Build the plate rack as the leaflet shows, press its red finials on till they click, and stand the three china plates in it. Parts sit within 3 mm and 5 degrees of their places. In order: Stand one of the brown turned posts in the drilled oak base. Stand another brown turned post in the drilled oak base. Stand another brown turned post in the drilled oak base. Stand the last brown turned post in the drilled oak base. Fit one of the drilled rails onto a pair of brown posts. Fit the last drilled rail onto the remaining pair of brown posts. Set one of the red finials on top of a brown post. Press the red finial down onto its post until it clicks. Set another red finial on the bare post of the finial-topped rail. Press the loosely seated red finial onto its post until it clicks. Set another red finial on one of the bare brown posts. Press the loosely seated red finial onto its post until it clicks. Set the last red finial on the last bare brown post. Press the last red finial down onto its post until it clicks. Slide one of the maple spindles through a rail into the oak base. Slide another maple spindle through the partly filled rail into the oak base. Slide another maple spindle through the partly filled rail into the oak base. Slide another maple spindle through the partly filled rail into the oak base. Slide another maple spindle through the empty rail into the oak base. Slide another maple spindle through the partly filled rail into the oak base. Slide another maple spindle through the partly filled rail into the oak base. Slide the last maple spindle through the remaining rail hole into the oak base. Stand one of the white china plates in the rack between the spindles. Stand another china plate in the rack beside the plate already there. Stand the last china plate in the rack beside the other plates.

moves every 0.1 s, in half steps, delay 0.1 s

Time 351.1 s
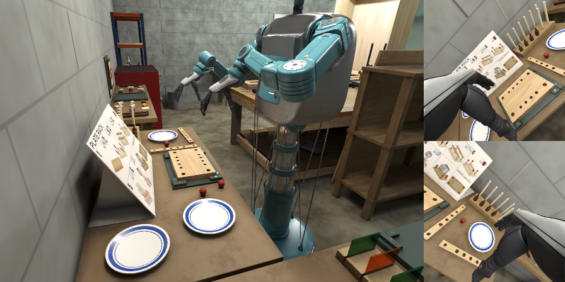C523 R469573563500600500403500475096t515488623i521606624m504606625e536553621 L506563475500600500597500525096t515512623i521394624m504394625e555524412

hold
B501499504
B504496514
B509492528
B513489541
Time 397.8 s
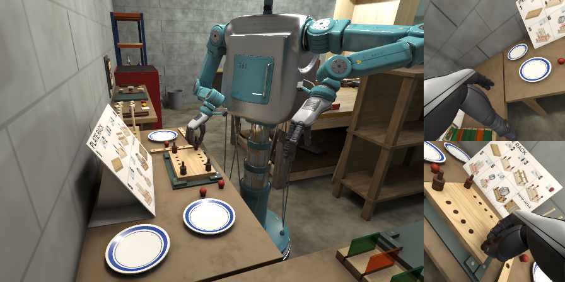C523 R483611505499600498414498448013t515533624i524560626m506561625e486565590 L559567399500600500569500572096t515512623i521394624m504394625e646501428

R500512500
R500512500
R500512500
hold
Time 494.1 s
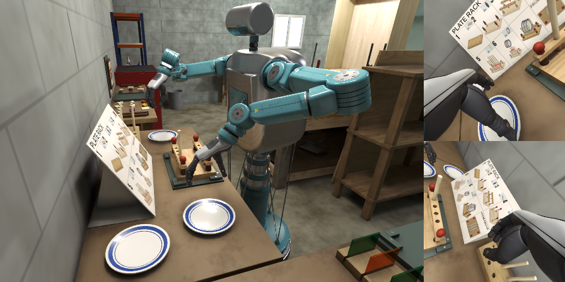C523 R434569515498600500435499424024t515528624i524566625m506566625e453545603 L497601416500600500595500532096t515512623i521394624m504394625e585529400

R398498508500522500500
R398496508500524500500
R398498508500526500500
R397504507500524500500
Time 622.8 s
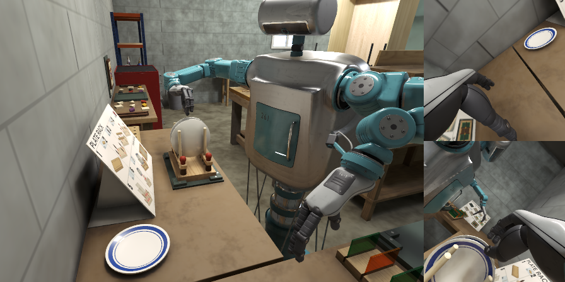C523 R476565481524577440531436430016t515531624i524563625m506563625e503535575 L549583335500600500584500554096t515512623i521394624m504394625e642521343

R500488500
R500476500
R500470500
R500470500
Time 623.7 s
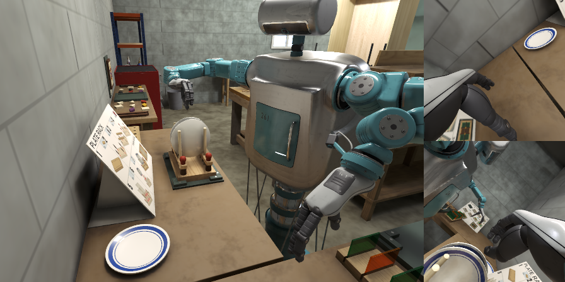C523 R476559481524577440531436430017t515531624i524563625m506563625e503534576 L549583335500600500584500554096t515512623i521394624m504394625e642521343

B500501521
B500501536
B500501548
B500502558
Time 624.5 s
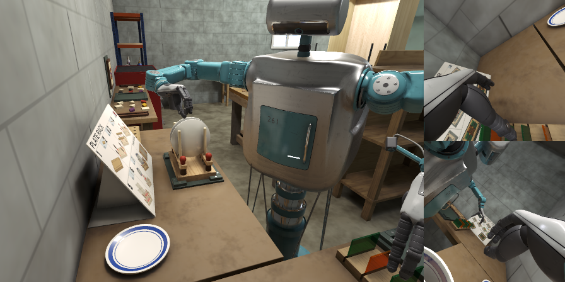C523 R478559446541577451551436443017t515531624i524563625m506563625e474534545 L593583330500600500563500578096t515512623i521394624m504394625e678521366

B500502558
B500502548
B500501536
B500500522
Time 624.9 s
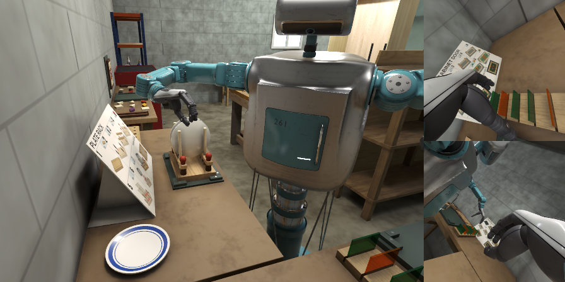C523 R483559430548577458559436451017t515531624i524563625m506563625e464534526 L614583332500600500550500586096t515512623i521394624m504394625e693521382

B500500508
hold
hold
hold
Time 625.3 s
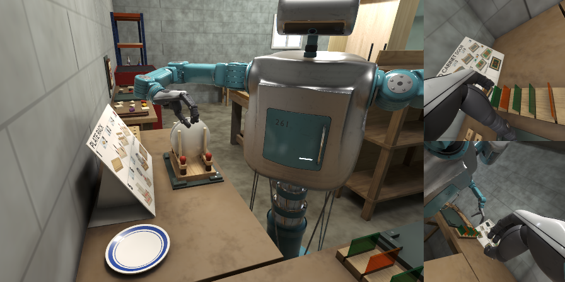C523 R483559428549577458560436452017t515531624i524563625m506563625e463534525 L616583332500600500549500587096t515512623i521394624m504394625e694521383

R499502499t500499500i500501500
R493510484503504503500t500496500i500503500m500503500
R486520466506510506500
R478530449508518509500t500498500
R472536438511526511500
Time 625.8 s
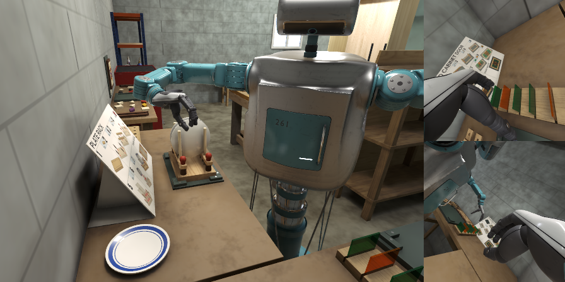C523 R481562423545579458559439447023t515528624i524565625m506566625e461534521 L616583332500600500549500587096t515512623i521394624m504394625e694521383

R470538436513528513500
R472536438513530513500
R473536439514530511500
R475534441517530511500
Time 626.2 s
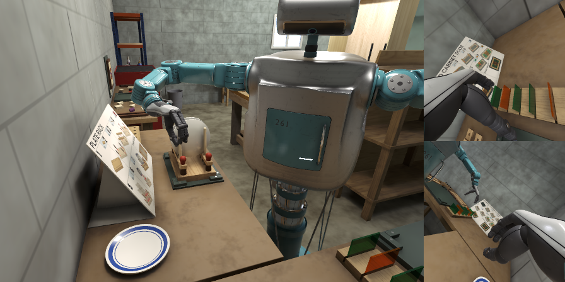C523 R474571410529587459551450430023t515528624i524565625m506566625e456533513 L616583332500600500549500587096t515512623i521394624m504394625e694521383

R475534443517530511500
R476532445516530510500
R478530446517530509500
R479530448518530507500
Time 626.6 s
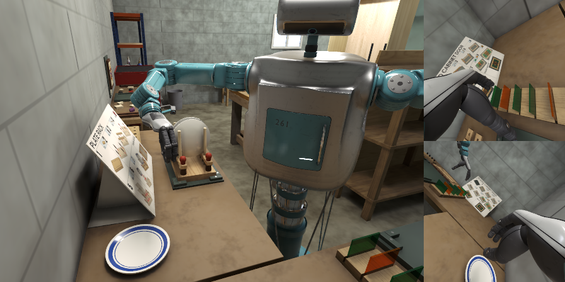C523 R469578398514593466538463415023t515528624i524565625m506566625e452533503 L616583333500600500549500587096t515512623i521394624m504394625e694521383

R476530448517530506500
R476528448517530506500e486482438
R475528446517532506500e489482429
R475528446518532504500
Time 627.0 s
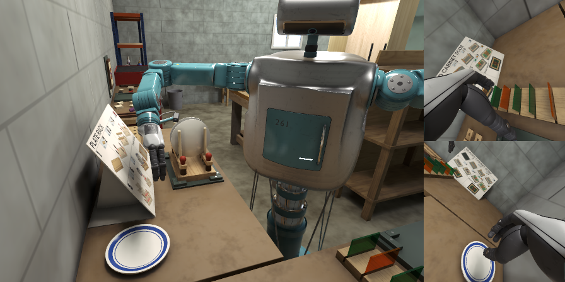C523 R463585387505597477519477405023t515528624i524565625m506566625e449530489 L616583333500600500549500587096t515512623i521394624m504394625e694521383

R475532446520530503500
R475532446520530503500
R473532445518530501500
R472532443517530500500
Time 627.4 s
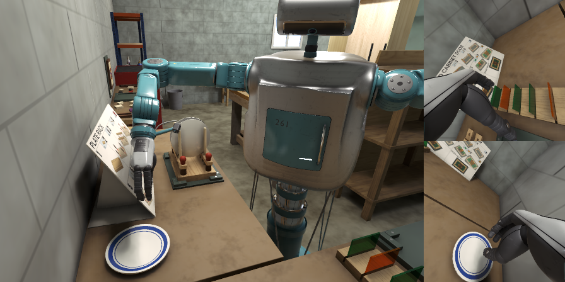C523 R458592376500600491498491400023t515528624i524565625m506566625e449529472 L616583332500600500549500587096t515512623i521394624m504394625e694521383

R473534442518530499500
R472536441520530497500e523504407
R469542438518530496500e531508404
R468546439517528497500
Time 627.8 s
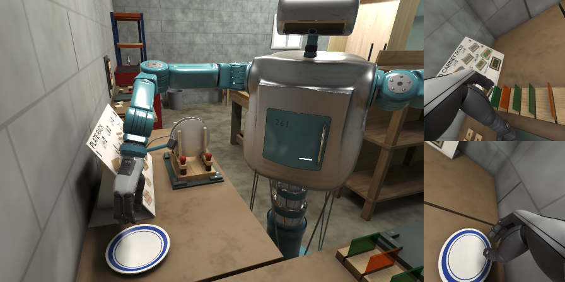C523 R452599363502600505476506403023t515528624i524565625m506566625e454531452 L616583333500600500549500587096t515512623i521394624m504394625e694521383

R470556442516528496500
R475562449514526494500
R485558467510518496500
R492548486507510499500
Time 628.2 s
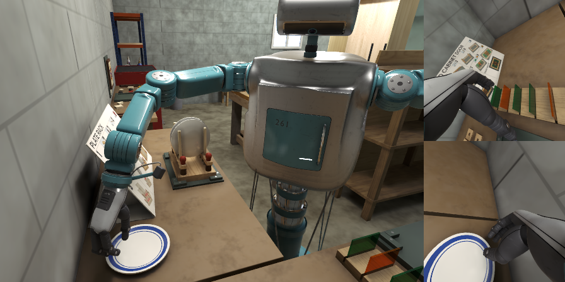C523 R446611352508598516458518411023t515528624i524565625m506566625e464540434 L616583332500600500549500587096t515512623i521394624m504394625e694521383

R496526496
R499508499500502500500
R499502501
hold
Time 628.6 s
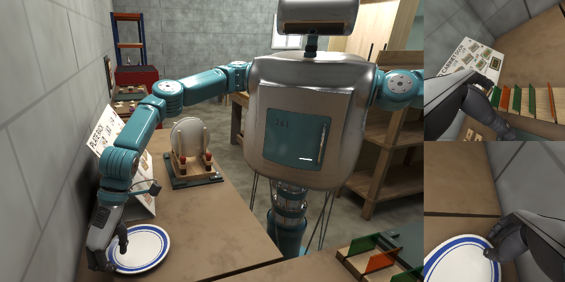C523 R446616351509598518456520413023t515528624i524565625m506566625e466542432 L616583332500600500549500587096t515512623i521394624m504394625e694521383

R499502501
R497512500
R496526499
R499530499
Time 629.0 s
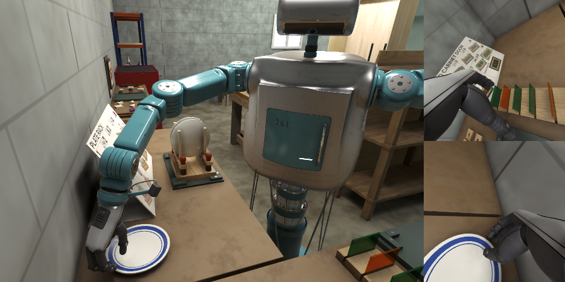C523 R445618352509598518455520413023t515528624i524565625m506566625e467544431 L616583333500600500549500587096t515512623i521394624m504394625e694521383

R500526500
R501518501
R503512506
R504506507
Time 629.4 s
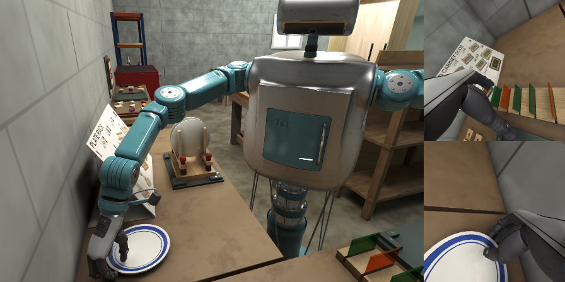C523 R446623352509598518456520413023t515528624i524565625m506566625e468547431 L616583332500600500549500587096t515512623i521394624m504394625e694521383

R504504510t500503500i500498500m500498500
R503506506i500498500m500499500
R500508500t501508498i499496499m500496499
R497508497t501513496i499494498m500494498
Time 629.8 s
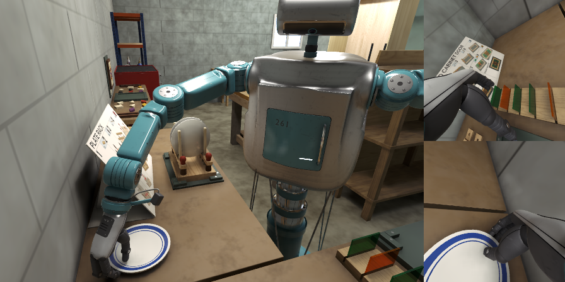C523 R446623353509598517456519413019t515530624i524564625m506565625e467546432 L616583333500600500549500587096t515512623i521394624m504394625e694521383

R497508497t502516495i499492498m499493497
R499506499501500501500t501513496
Rt501507498i500497499m500498499
Rt500505499i500499500m500499500
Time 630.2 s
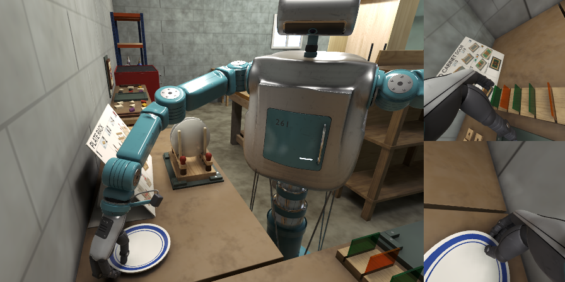C523 R446624352509598518455520413013t515534623i524561625m506562624e468547431 L616583333500600500549500587096t515512623i521394624m504394625e694521383

Rt500503499m501500500
Ri499500500
hold
R499500501
R500492503
R500482503i500498500m499499500
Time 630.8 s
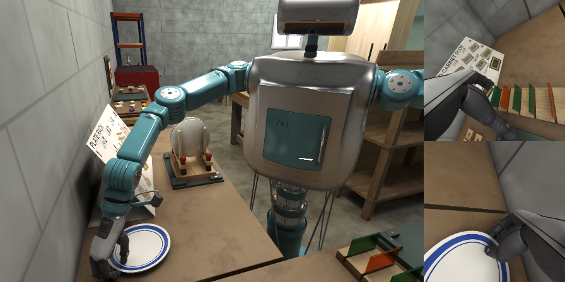C523 R446624352509598518455520413013t515534623i523562625m507562624e467546431 L616583332500600500549500587096t515512623i521394624m504394625e694521383

R503474506t500503499i500497499m499498499e487474510
R504472507t500504499
R504468510t500504499i500497499m500498499
R507464513t501505499m500498499
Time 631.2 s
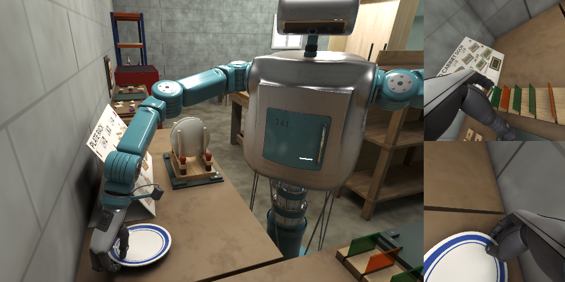C523 R446618353509598518455520413008t515538622i523560624m506561624e464541434 L616583332500600500549500587096t515512623i521394624m504394625e694521383

R508460517m500497499
R510454521t501505499i500497499m500497499
R514448528i500496499m500496499
R518442535t500505498i499495499
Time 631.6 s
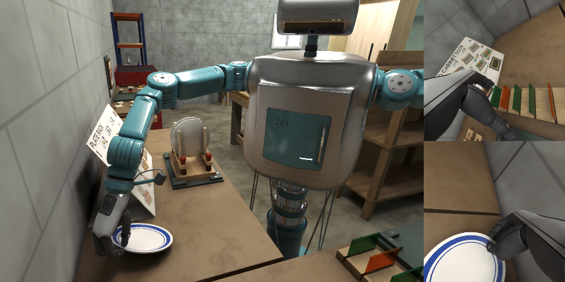C523 R448609358508598518455520413003t516541621i523559624m506559623e459534441 L616583332500600500549500587096t515512623i521394624m504394625e694521383

R521442538t500506498i499495499m500496499e477454542
R514446525t500508498i499495499m500496499
R506448511t501509497i499495498m500495499
R503444503t501510496i499494498
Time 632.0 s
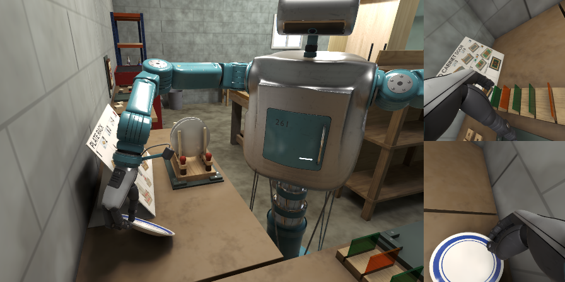C523 R452597364508598517455519413000t516542622i523557624m506557623e456526448 L616583333500600500549500587096t515512623i521394624m504394625e694521383

R504436507t501511496i499493498m500495498
R510426516
R513418521t501512495m499495498
R513416524t501514494e497458525
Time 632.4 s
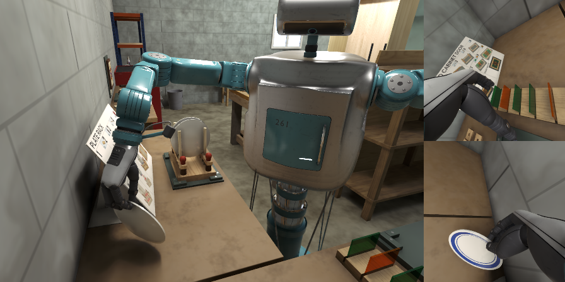C523 R453583366509598517455519413000t516541623i523556624m507556623e454520453 L616583332500600500549500587096t515512623i521394624m504394625e694521383

R513416524
R515416524
R515418524
R513428521
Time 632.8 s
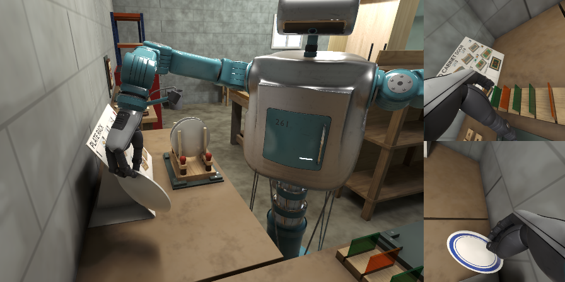C523 R456565372509598517455519413000t516542622i523556624m506556623e454512458 L616583332500600500549500587096t515512623i521394624m504394625e694521383

R508444517
R506470508
R503490503
hold
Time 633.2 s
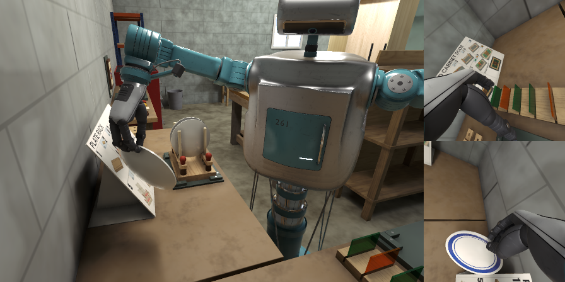C523 R458555375509598518455520413000t516542622i523556624m506556623e454510460 L616583333500600500549500587096t515512623i521394624m504394625e694521383

hold
B500500496
B500500486
B500500472
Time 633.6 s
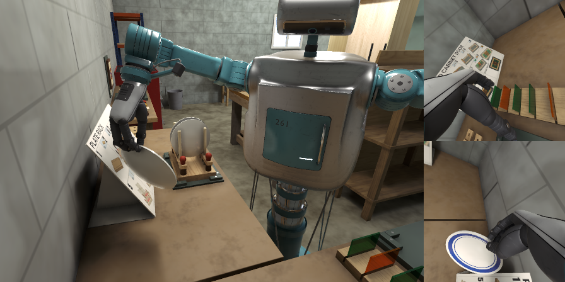C523 R457555376509598518454520413000t516542622i523556624m506556623e454510462 L615583332500600500550500587096t515512623i521394624m504394625e692521381

B500500458
B500500446
B500500437
B500500432
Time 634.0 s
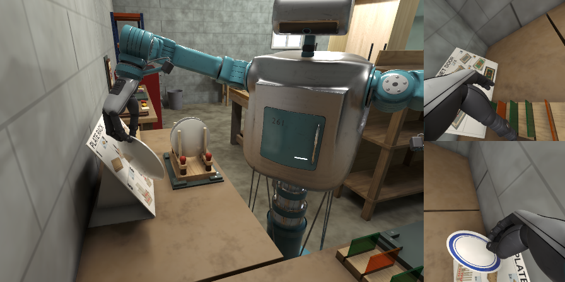C523 R446555395511598516443520421000t516542622i523556624m506556623e456510483 L595583329500600500562500579096t515512623i521394624m504394625e677521365

B500500431
B500500432
R500498500 B500500437
B500500446
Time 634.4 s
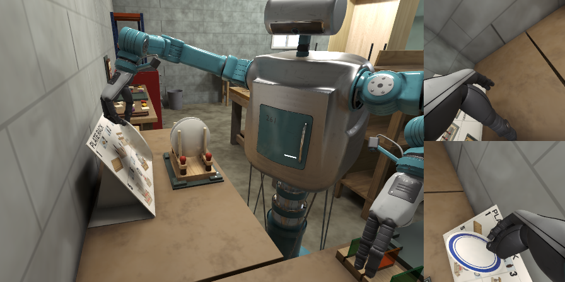C523 R434555427515598513427520435000t516542622i523556624m506556623e462510510 L566583330500600500577499564096t515512623i521394624m504394625e654521348

B501500457
B501500469
B500500483
hold
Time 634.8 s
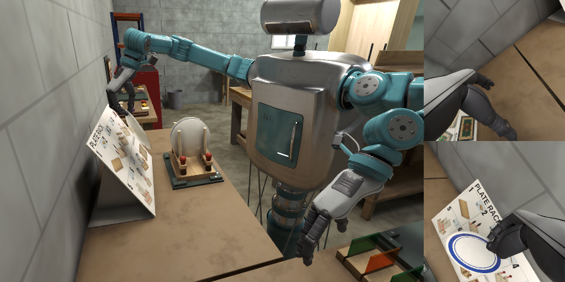C523 R430555445516598511420520444000t516542622i523556624m506556623e467510522 L549583333501600500584499554096t515512623i521394624m504394625e642521341

hold
hold
hold
hold
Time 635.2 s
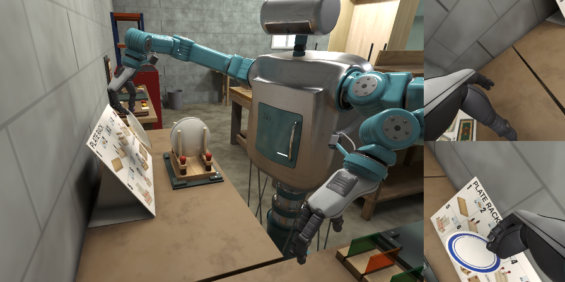C523 R430555445516598512419520444000t516542622i523556624m506556623e467510522 L550583334500600500584500553096t515512623i521394624m504394625e642521341

Rt500514494i499493498m500496499
hold
hold
hold
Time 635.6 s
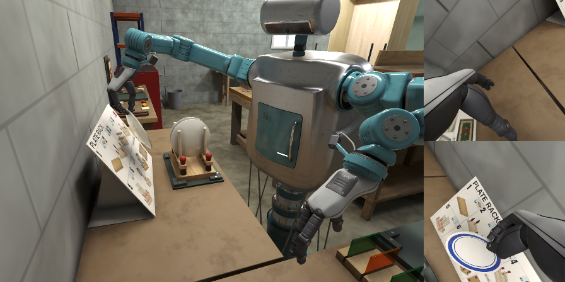C523 R430555445516598512419520444000t515542622i523556625m506556624e467510522 L549583334500600500585500553096t515512623i521394624m504394625e642521341

R507478507497492503500
R516458513496484507500
R528450526493476510500
R540454534490472510500
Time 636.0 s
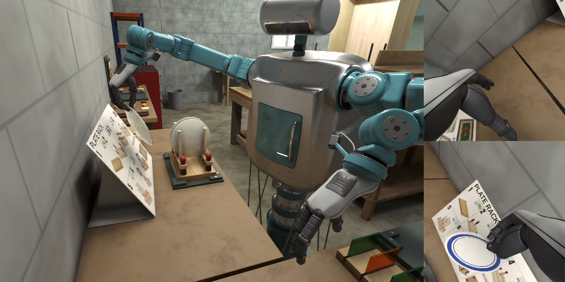C523 R432550447512599510424515437000t515542622i523555625m506556624e469509528 L549583334500600500585500553096t515512623i521394624m504394625e642521341

R542458540487470510500
R542466540487468510500
R542472537487468510500
R540476537487468510500t501515494m500494498
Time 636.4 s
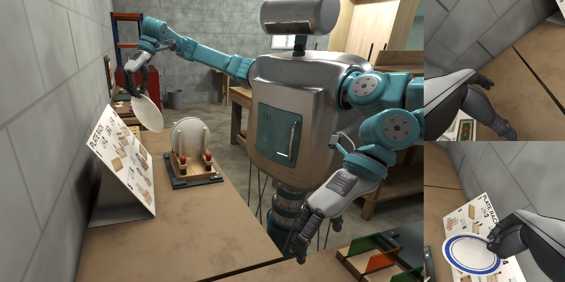C523 R441542455501600502439503421000t515542622i523555625m506557624e474513543 L549583334500600500585500553096t515512623i521394624m504394625e642521341

R538476535487468507500
R538478535486468506500
R538480535484470504500
R537480537484470504500
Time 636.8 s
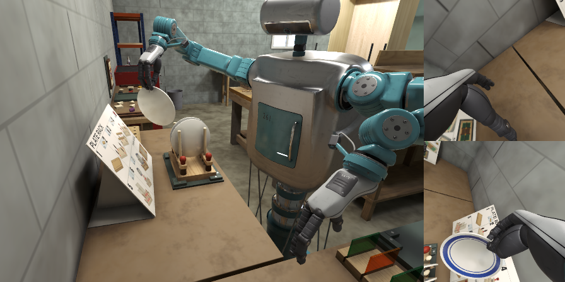C523 R449537463496600491460490409000t515542622i523555625m506556625e481519554 L549583334500600500585500553096t515512623i521394624m504394625e642521341

R535478535484468504500
R535480535486468503500
R537482537484468501500
R538482538483468500500
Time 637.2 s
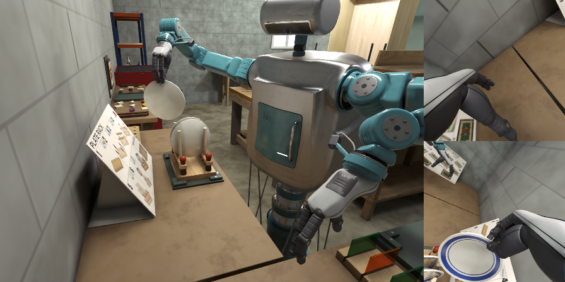C523 R457533470496598479483478404000t515542622i523556625m506556625e488524563 L549583334500600500585500553096t515512623i521394624m504394625e642521341

R538484538483468500500t502515494i499492497m500493497
R539488540484468499500
R542494543486468497500
R544502544484470496500
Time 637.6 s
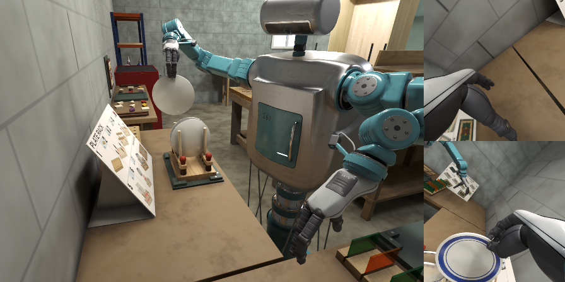C523 R466530478502594466506466406000t516542623i524555625m507556625e495529569 L549583334500600500585500553096t515512623i521394624m504394625e642521341

R541520541484470496500e537532523 Le500498500
R534538534487472496500
R520542523490478496500
R507538510494486497500
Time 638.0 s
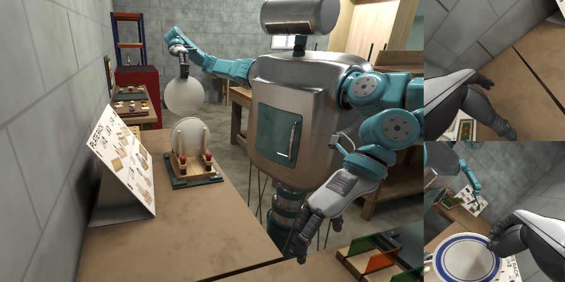C523 R474535486511590457524456414000t516543623i524555625m507556625e502535573 L549583334500600500585500553096t515512623i521394624m504394625e642521341

R501522501
R500508500
hold
hold
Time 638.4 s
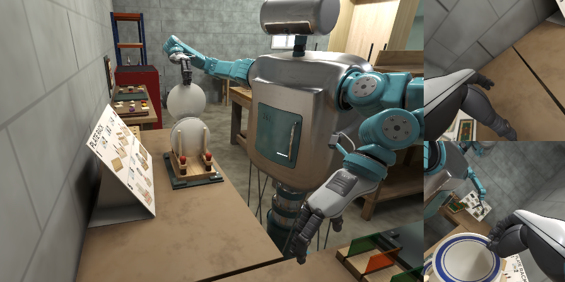C523 R475539486514589456527454415000t516543623i524555625m507556625e503536574 L549583334500600500585500553096t515512623i521394624m504394625e642521341

R497514503494506497500
R497532506490510496500
R499546507487508496500
R499552507487504496500
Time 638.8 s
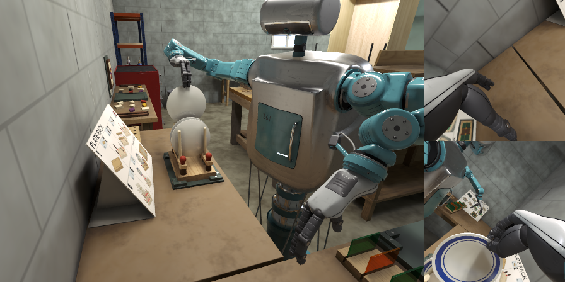C523 R474544487514586451523450417000t516543623i524555625m507556625e508538576 L549583334500600500585500553096t515512623i521394624m504394625e642521341

R497554506487500496500e524522507
R497554506489500497500
R499554504492500497500
R500556503
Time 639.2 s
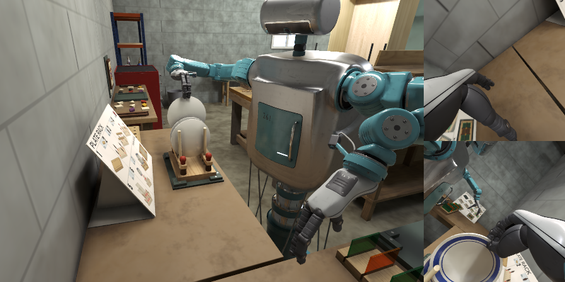C523 R474555488515581444520441422000t516543623i524556625m507556625e513542577 L549583334500600500585500553096t515512623i521394624m504394625e642521341

R499554501
R500552500
R501546499
R501538499500500500500
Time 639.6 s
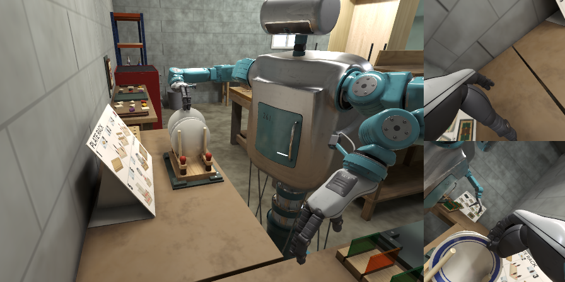C523 R474567488516581443520441422000t516543623i524556625m507557625e513542577 L549583334500600500585500553096t515512623i521394624m504394625e642521341

R500522500
R500508500
R500502500
Rt502511496i499494498m499494497
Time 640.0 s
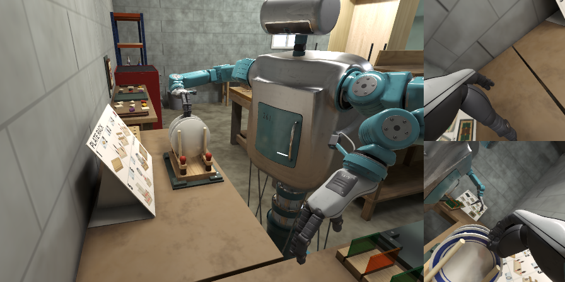C523 R474571488516580443520441422000t516543622i524556625m507557625e513542577 L550583334500600500585500553096t515512623i521394624m504394625e642521341

Rt501504499i500498499m500498499
Rt500499500i500501500m500501500
Rt500499500m500501500
Rt499498500i499501500m500501500
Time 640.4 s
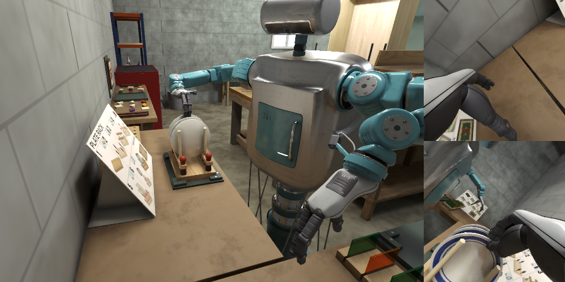C523 R474572488516580443520441422001t516542623i524558625m507558625e513542577 L550583334500600500585500553096t515512623i521394624m504394625e642521341

Rt500497500i500502500m500502500
Rt500494500i500505500m500504500
Rt500493501
Rt499493501
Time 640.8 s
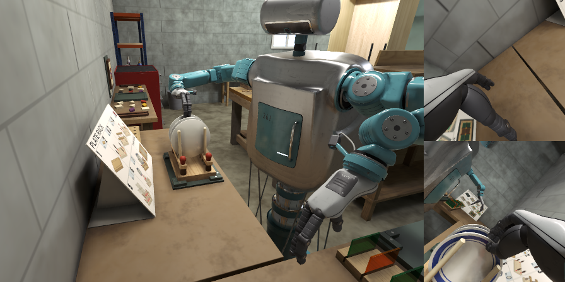C523 R474572488516580443520441422009t516537623i524561625m507561625e513542577 L549583334500600500585500553096t515512623i521394624m504394625e642521341

Rm499501500
hold
R500492500t500498501
R500484503
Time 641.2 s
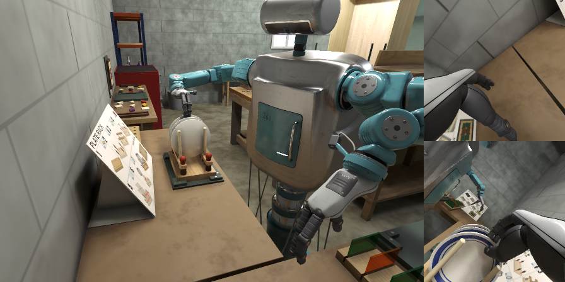C523 R474571488516580443520441422016t515532624i524563625m506563625e513542577 L549583334500600500585500553096t515512623i521394624m504394625e642521341

R500474503
R500470503
R499480501
R499492501
